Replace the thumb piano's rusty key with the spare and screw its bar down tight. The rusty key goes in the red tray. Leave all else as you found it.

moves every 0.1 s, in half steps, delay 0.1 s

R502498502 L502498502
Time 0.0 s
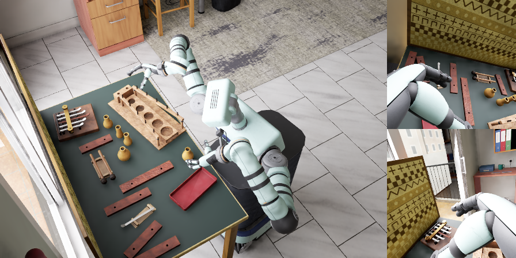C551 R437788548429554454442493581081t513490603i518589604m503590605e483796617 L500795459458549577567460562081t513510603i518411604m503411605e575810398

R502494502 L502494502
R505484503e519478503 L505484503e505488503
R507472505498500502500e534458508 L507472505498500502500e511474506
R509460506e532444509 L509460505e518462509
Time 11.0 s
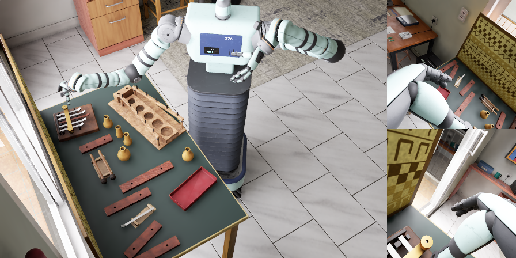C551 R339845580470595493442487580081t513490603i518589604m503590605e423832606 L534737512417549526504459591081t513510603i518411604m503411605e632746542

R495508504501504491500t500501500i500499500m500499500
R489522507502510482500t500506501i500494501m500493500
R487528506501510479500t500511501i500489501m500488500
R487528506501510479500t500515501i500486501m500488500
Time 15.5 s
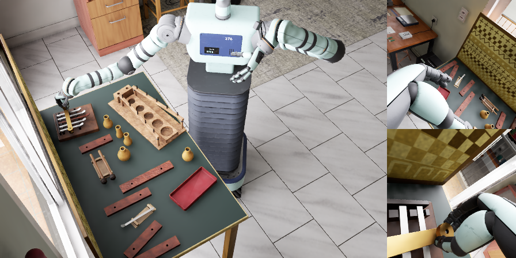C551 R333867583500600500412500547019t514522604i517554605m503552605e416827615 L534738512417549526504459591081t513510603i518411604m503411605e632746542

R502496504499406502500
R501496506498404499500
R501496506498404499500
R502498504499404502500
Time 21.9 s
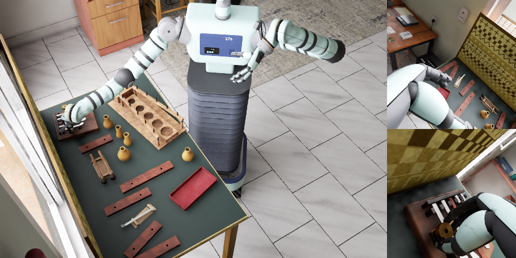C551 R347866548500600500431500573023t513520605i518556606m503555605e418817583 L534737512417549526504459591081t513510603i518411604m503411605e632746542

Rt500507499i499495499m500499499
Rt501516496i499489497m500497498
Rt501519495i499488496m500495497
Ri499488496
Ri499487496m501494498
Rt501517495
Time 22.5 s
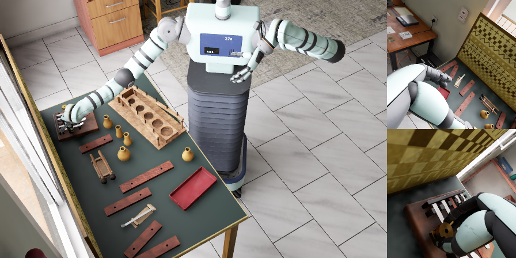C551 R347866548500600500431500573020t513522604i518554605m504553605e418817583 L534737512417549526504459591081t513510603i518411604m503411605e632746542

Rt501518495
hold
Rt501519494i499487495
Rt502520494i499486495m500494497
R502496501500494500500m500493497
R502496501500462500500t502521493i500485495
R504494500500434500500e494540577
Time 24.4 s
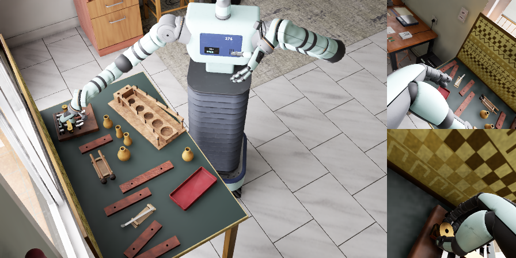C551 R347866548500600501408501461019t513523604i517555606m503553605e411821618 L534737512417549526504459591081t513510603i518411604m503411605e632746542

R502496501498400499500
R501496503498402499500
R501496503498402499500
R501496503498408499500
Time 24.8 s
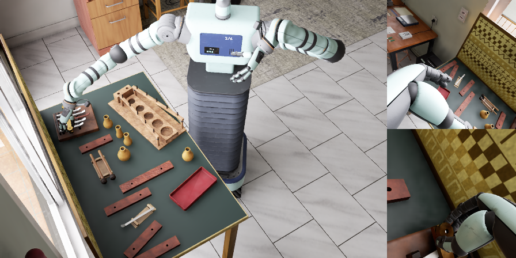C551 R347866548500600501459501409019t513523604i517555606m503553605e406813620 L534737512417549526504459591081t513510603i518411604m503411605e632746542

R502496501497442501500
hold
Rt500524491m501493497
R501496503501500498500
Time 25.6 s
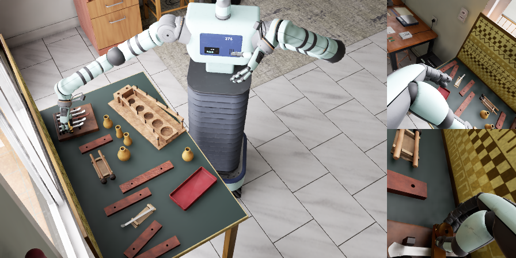C551 R347866547500600500484500401019t513522604i517554606m503553605e405812615 L534737512417549526504459591081t513510603i518411604m503411605e632746542

Rt500499500i500501500m500501500
Ri499502500m500501500
Rt500499500i499502500m500502500
Rt500498500i500502500m500503500
Rt500495500i500506500m500507500
Rt500495500m500507500
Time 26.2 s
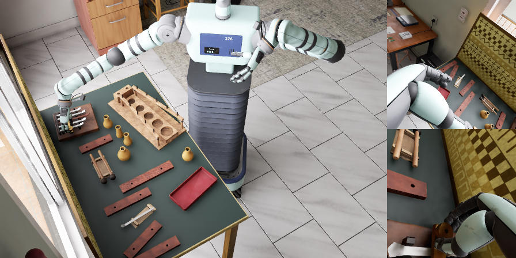C551 R347866547500600500484500401026t513519605i517558606m503556606e405812615 L534737512417549526504459591081t513510603i518411604m503411605e632746542

Rt500498500
hold
R502492504
R506468509499498502500
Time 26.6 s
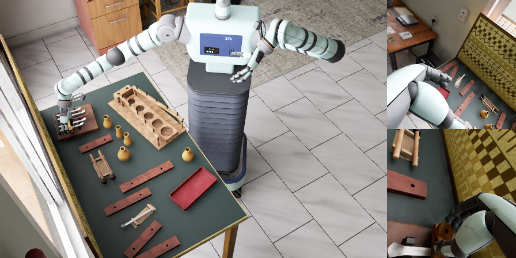C551 R347866547500600500484500401034t513516605i517563606m503562606e405812615 L534737512417549526504459591081t513510603i518411604m503411605e632746542

R514450518498494503500
R533468549496484510500
R553498578495474516500
R562512593495470518500
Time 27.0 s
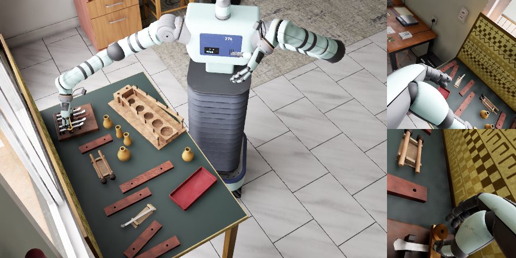C551 R352860555495600498492498400034t513516605i517563606m503562606e407813632 L534738512417549526504459591081t513510603i518411604m503411605e632746542

R560514592495470518500
R551514577497476517500e547522579
R539510558497482512500e540518556
R522504533500490504500e522508528
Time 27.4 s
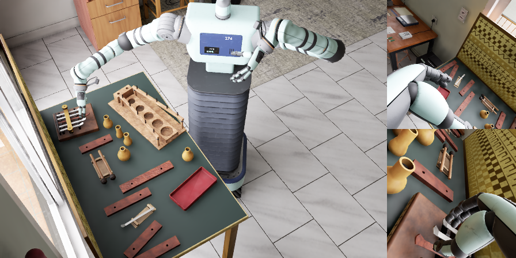C551 R362863571483598494511495401034t513516605i517563606m503562606e415816648 L534737512417549526504460591081t513510603i518411604m503411605e632746542

R507500511502496501500
hold
hold
R505502503492500516500t500504500i500495500m500496500
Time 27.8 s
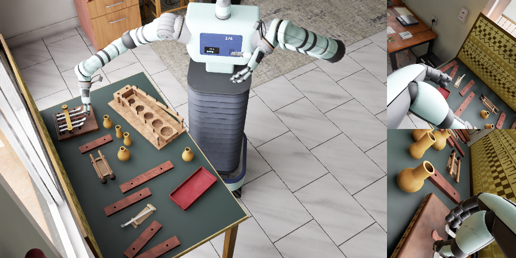C551 R364864575481598493515496401034t513516605i517563606m503562606e418817652 L534738512417549526504459591081t513510603i518411604m503411605e632746542

R507508504485498531500t500507500i500493500m500494500
R507508504485498535500
R505508503486500534500t500505499i500496499m500498499
R503514502489500529500t501511497i500492497m500496498
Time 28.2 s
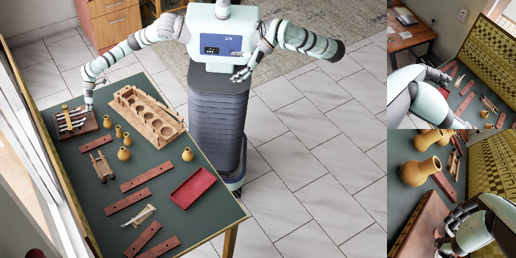C551 R365866575461591484518490402022t513522605i517556606m503557606e428825655 L534737512417549526504459591081t513510603i518411604m503411605e632746542

R502516501492500524500t500501500i500500499m500499500
R497516501494500513500t500498501i500502501
R496514500497500505500
R497506501
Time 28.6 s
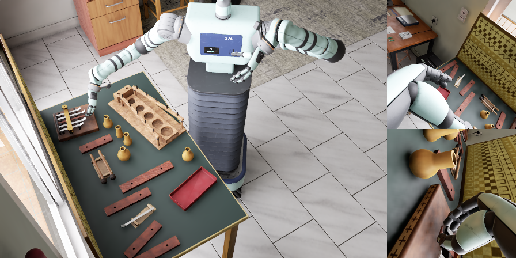C551 R364870575449583479519487403018t513525604i517555605m503556605e433830654 L534738512417549526504459591081t513510603i518411604m503411605e632746542

hold
hold
R497498501t500503500i500496500m500497500
R492500497t500506500i500494500m500495500
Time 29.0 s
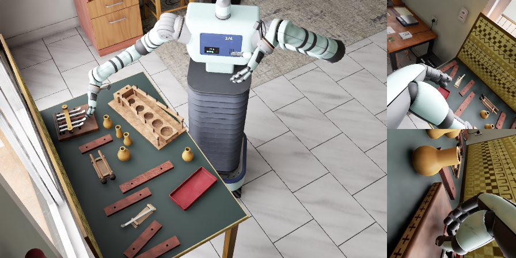C551 R363871575448583479519487403020t513523605i517556606m503556605e433830654 L534738512417549526504459591081t513510603i518411604m503411605e632746542

Ri500493500m500495500
R498496499t500505500i500493500m500495500
Rt500505500i500493500m500495500
Rt500500499i500498499m500494500
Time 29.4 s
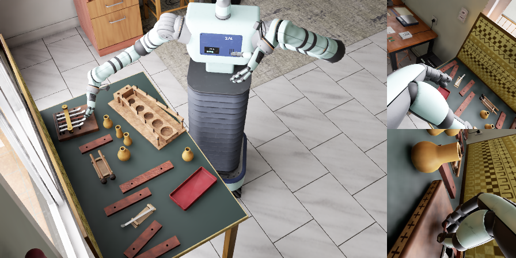C551 R362871574448583479519487403008t513528605i518549607m503549606e432830653 L534738512417549526504459591081t513510603i518411604m503411605e632746542

Rm500494500
Rt500505499i500495499m500499500
Rt501511498i500492499m500500499
R502498504t501514497i499489497m501498498
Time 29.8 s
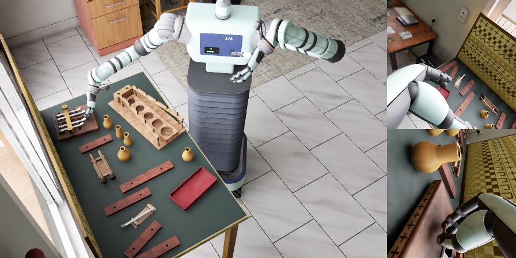C551 R362871574448583479519487403007t512528605i518547607m503547606e432830653 L534738512417549526504459591081t513510603i518411604m503411605e632746542

R508496505t501514496i499488495m501496497
R516496508
R526496512t503513496i499490496
R535496515
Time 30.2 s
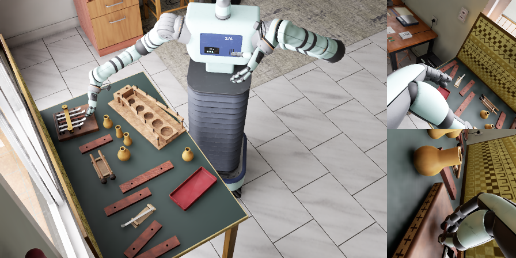C551 R365871575448583479519487403006t511529605i518546606m504547605e435830655 L534738512417549526504459591081t513510603i518411604m503411605e632746542

R539496517t503512497i499492497m500496499
R539496517t503510497m500497499
R532496513
R524496510e522506509
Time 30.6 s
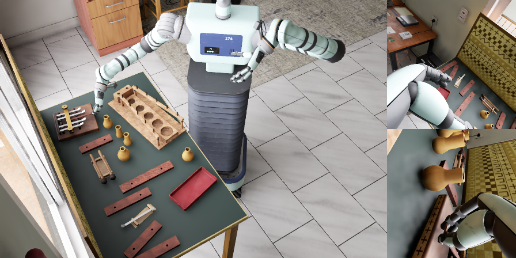C551 R373871578448583479519488403006t512528605i518546606m504547605e440830660 L534737512417549526504459591081t513510603i518411604m503411605e632746542

R513498506t504511497e512506503
hold
hold
hold
hold
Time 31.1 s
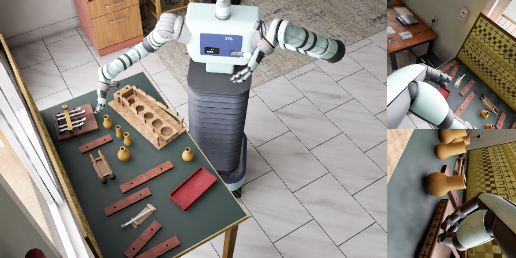C551 R374871579448583479519487403006t512528605i518546606m504547605e442831661 L534738512417549526504459591081t513510603i518411604m503411605e632746542

hold
hold
Rm500498500
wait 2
Rt502506499i499496499m500499500
Rt499500500i500499500m500500499
Rt500499500i500501500m500501500
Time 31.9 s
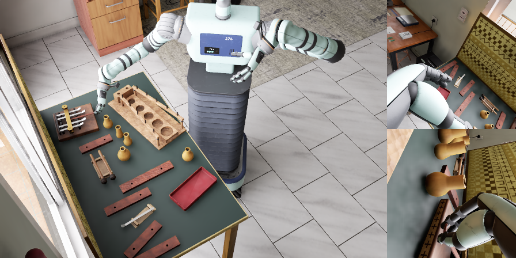C551 R374871579448583479519487403008t512527605i518547607m504547605e442831661 L534738512417549526504459591081t513510603i518411604m503411605e632746542

Rt500498500m500502500
R502498501t501498499i500502499m500503500
Rt501497500i500503500m500504500
Rt501494499i500509499m500507500
Rt500497500m500505500
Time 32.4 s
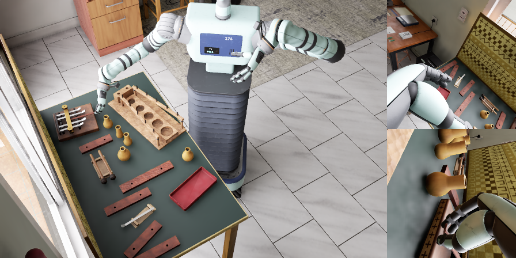C551 R374872579448583479519487403012t512525605i518549606m504550605e442831660 L534738512417549526504459591081t513510603i518411604m503411605e632746542

Ri500505500
Rt500501500i500501500
hold
hold
R492496497506496490500
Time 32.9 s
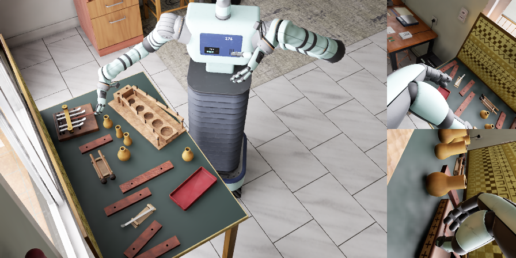C551 R374872579448583479519487403020t513523605i518556606m504555605e442831660 L534738512417549526504459591081t513510603i518411604m503411605e632746542

R479496492518488468500
R470496488525482452500
R464496487527480446500
R464496487525480445500
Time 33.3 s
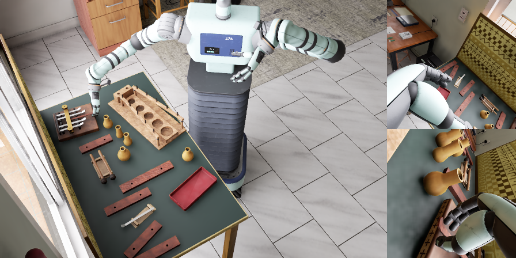C551 R369872577479597490528496404020t513523605i518556606m504555605e421820653 L534737512417549526504460591081t513510603i518411604m503411605e632746542

R465494488521482447500
R475490491516486460500
hold
R501494503502498497500
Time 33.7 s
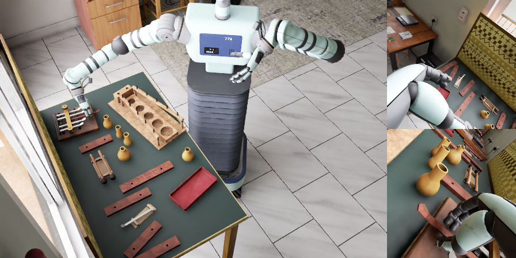C551 R365872574507600500537497407020t513523605i518556606m504555605e408813637 L533738511417549526504459591081t513510603i518411604m503411605e632746542

R504496505500500500500
hold
hold
hold
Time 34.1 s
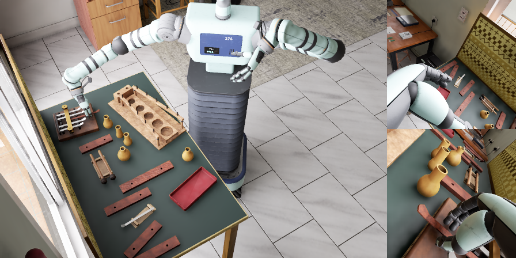C551 R365872575508600500537497407020t513523605i518556606m504555605e408813636 L534737512417549526504460591081t513510603i518411604m503411605e632746542

R503498499
hold
hold
hold
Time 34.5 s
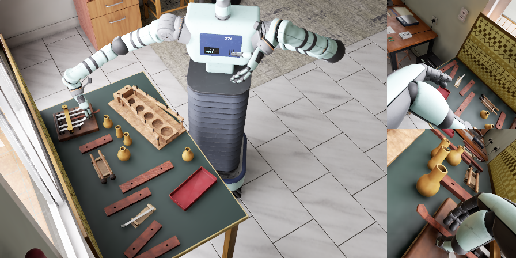C551 R365872575508600500537497407020t513523605i518556606m504555605e408813636 L534737512417549526504459591081t513510603i518411604m503411605e632746542

hold
R501498503498500499500
R500496504
R500496504497498501500
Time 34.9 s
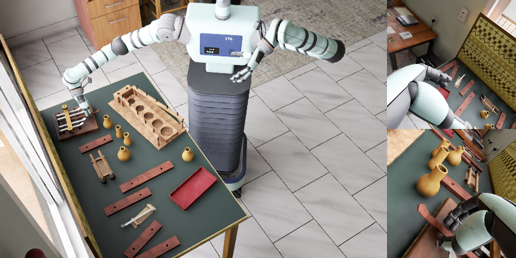C551 R365872575508600499537496407020t513523605i518556606m504555605e408813635 L534737512417549526504459591081t513510603i518411604m503411605e632746542

hold
hold
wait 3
R502494501
hold
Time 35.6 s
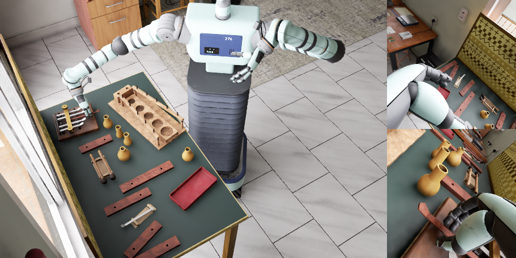C551 R365872575508600499538496408020t513523605i518556606m504555605e408813635 L534737512417549526504459591081t513510603i518411604m503411605e632746542

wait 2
Rt500506500i500494500m500495500
hold
Rt500506500i500494500m500495500
Rt500506500i499494500m500494500
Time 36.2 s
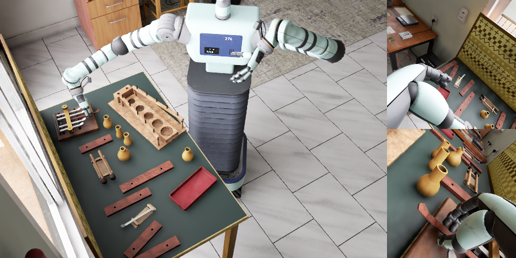C551 R365872575508600499538496408011t513527605i518551606m504551605e408813635 L534737512417549526504459591081t513510603i518411604m503411605e632746542

Rt500506500i499494500m500495500
Rt500502499i500497499m500499499
Rt501506498i500496498m500499499
Rt501511496i500494497m500498498
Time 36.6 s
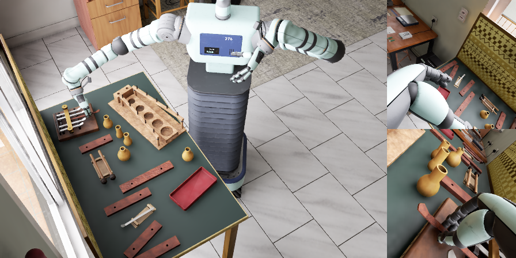C551 R365872575508600499538496408007t512528605i518548606m504548606e408813635 L534737512417549526504459591081t513510603i518411604m503411605e632746542

hold
Rt501511497i499493498m500496499
hold
hold
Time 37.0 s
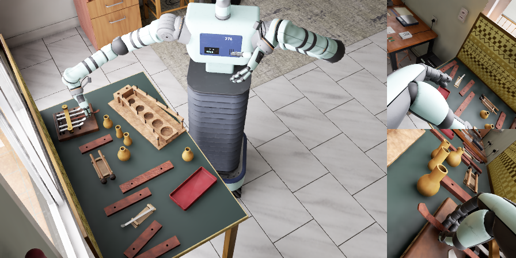C551 R365872575508600499538496408006t513530605i518548606m503549606e408813635 L534737512417549526504459591081t513510603i518411604m503411605e632746542

Rm500496498
R507496504
R515496507
R521496508
R524496510
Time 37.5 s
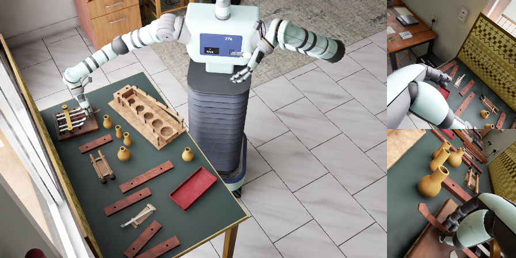C551 R366872576508600499538496408006t513530605i517548606m503548605e409813639 L534737512417549526504459591081t513510603i518411604m503411605e632746542

R526494512
R526488512
R522476509
R517462506
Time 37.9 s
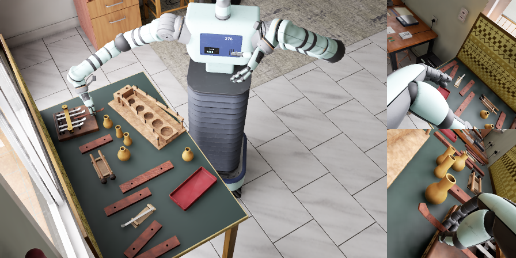C551 R371871578508600499538496408006t513530605i517548606m503548605e411813643 L534737512417549526504459591081t513510603i518411604m503411605e632746542

R511454505
R505454503
R503464502
R503482502
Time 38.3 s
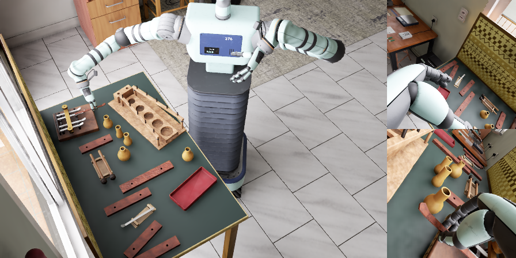C551 R373861579508600499538496408006t513530605i517548606m503548605e410808649 L534737512417549526504459591081t513510603i518411604m503411605e632746542

R502492501
hold
hold
R519476488496500502500
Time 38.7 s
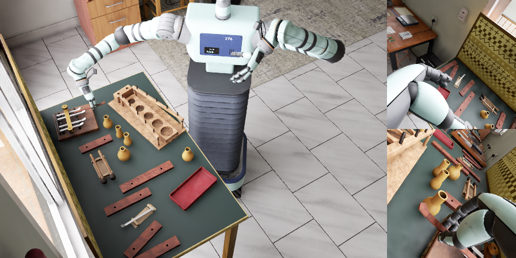C551 R373860578508600499538496408006t513530605i517548606m503548605e410808649 L534738512417549526504459591081t513510603i518411604m503411605e632746542

R538454474492500505500
R551440464490500505500
R558434456488498504500e507496516
R564436451487498506500e506502509
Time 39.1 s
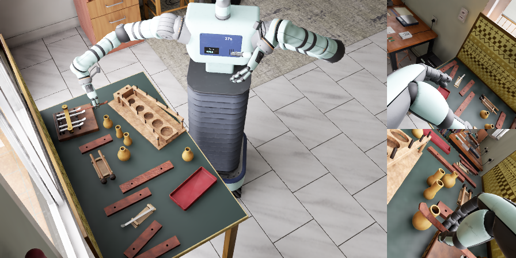C551 R381851572504600493538492408006t513530605i517548606m503548605e411806653 L534737512417549526504459591081t513510603i518411604m503411605e632746542

R569444447486498508500
R573454444483498508500t500511496
R578466443483498508500
R582476438483498508500
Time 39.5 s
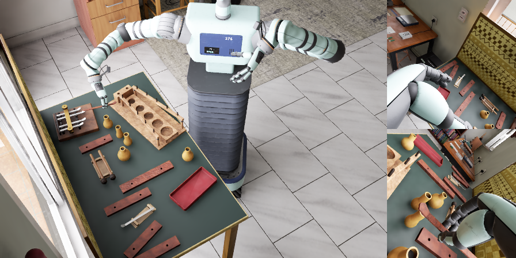C551 R394841561499599484540486410006t512530605i517548606m503548605e412807654 L534738512417549526504459591081t513510603i518411604m503411605e632746542

R583484436483498508500
R583492436483498508500e511544467
R582498438483498508500e516552460
R582498438483498508500e517552454
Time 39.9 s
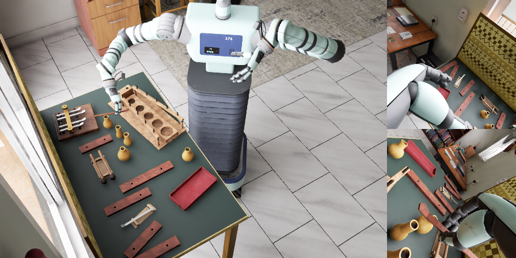C551 R414838545492595471543477413006t512530605i517548606m503548606e414816646 L534737512417549526504459591081t513510603i518411604m503411605e632746542

R583498436485498509500e518552445
R583496436489498507500e518548433
R583496436492496505500e519546425
R582496438e520540416
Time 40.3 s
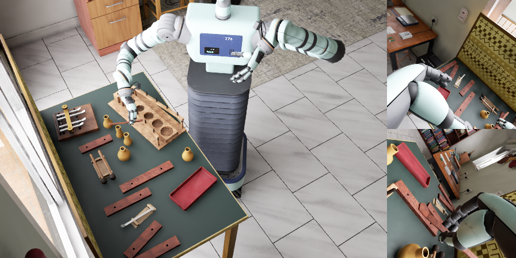C551 R431838530487591462545471416006t512530605i517548606m503548606e418827632 L534737512417549526504459591081t513510603i518411604m503411605e632746542

R582496438503498499500e520532408
R582496438508496495500e520522401
R582496438510496495500e521514395
R582496438514496492500e526508391
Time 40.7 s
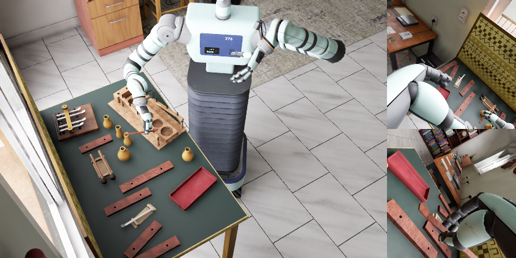C551 R449838516489593465547473416006t512530605i517548606m503548606e423832611 L534737512417549526504459591081t513510603i518411604m503411605e632746542

R582494438518496490500
R583494439518496490500
R582496438518496490500
R582502438518496490500
